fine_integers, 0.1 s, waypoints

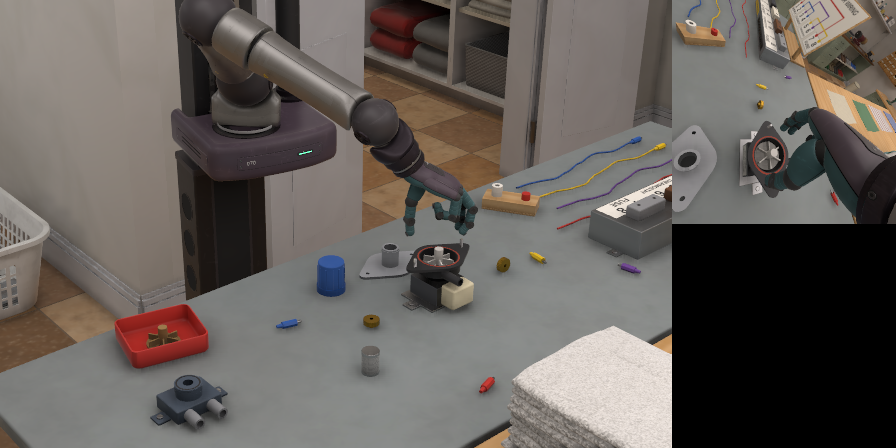R 596 126 133, 0 0 -100, 32 95 0, 74, tips 15 1 125, 24 89 126, 6 92 125, -10 40 66, -21 39 59. Base. Camera 2046 -820 1014, -79 41 -45, 46 89 0
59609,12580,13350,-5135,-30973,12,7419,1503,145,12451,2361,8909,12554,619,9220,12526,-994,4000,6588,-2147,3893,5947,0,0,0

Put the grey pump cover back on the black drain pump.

56505,12161,14123,-5142,-30970,10,4724,1499,1645,12454,2360,7713,12550,618,7972,12525,-997,4005,6605,-2129,3964,5816,20,9,8
